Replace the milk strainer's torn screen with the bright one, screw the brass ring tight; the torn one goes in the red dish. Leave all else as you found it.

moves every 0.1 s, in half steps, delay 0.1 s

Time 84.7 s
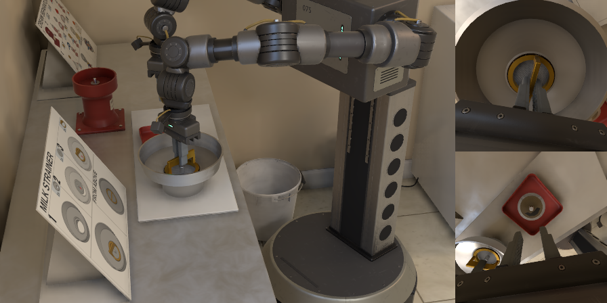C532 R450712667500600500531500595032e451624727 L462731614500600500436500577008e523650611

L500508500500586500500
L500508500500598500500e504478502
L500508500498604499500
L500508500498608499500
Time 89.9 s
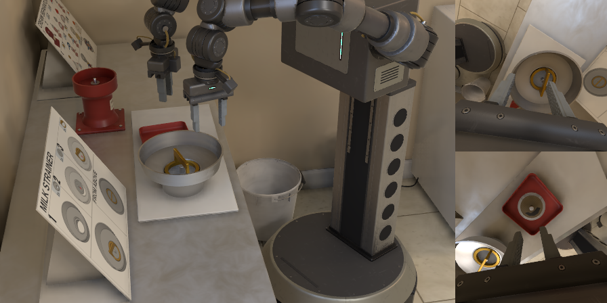C532 R450712667500600500531500595032e451624727 L482702607499600500409498458058e544619597

hold
hold
hold
hold
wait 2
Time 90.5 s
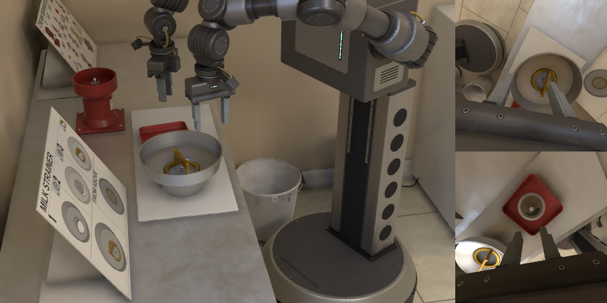C532 R449712667500600500531500595032e451624727 L483701607499600500409499458061e544618597

L500502500
hold
hold
hold
hold
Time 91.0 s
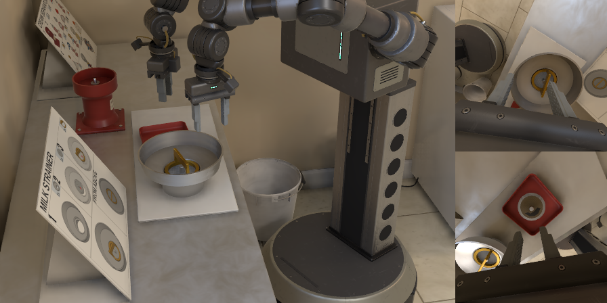C532 R449712667500600500531500595032e451624727 L483701607499600500409499458061e544619597

hold
hold
hold
hold
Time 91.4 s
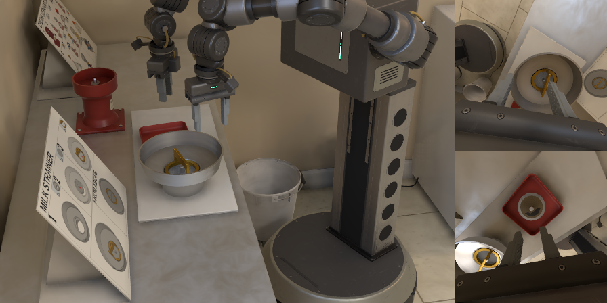C532 R449712667500600500531500595032e451624727 L483701607499600500409499458061e544619597

hold
hold
hold
hold
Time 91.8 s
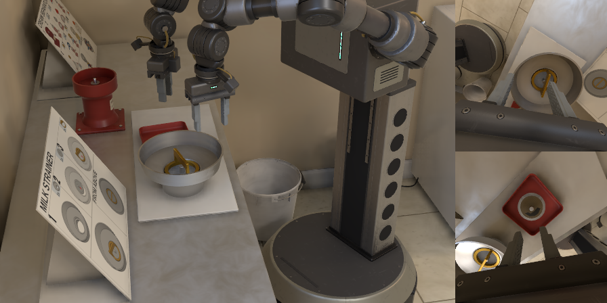C532 R449712667500600500531500595032e451624727 L483701607499600500409499458061e544619597

done
